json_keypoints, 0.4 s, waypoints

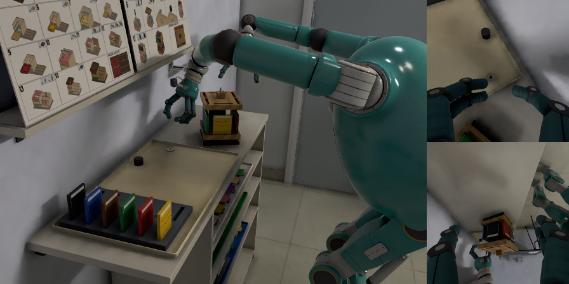R 619 -221 173, -14 55 -82, -97 -23 1, 126, tips 0 -75 146, 12 74 147, -12 74 147. L 651 181 100, 18 45 -87, 95 -30 4, 36, tips 0 30 132, 12 -23 130, -12 -23 130. Base. Camera -140 1273 611, 46 -79 -40, -86 -51 3
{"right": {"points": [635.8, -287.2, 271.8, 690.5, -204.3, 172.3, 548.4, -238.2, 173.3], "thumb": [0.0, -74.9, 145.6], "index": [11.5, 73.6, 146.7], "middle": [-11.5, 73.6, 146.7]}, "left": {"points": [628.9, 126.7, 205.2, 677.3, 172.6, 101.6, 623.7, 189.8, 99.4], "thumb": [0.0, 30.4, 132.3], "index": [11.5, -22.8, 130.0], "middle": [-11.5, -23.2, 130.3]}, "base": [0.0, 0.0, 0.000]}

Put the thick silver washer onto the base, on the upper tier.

{"right": {"points": [635.7, -287.0, 272.1, 690.6, -204.2, 172.8, 548.5, -238.1, 173.5]}, "left": {"points": [650.5, 171.7, 133.9, 668.7, 210.7, 18.8, 615.8, 214.1, 23.9], "thumb": [0.0, 25.9, 129.7], "index": [11.5, -24.8, 130.0], "middle": [-11.5, -24.5, 129.7]}, "base": [-0.1, 0.2, 0.000]}
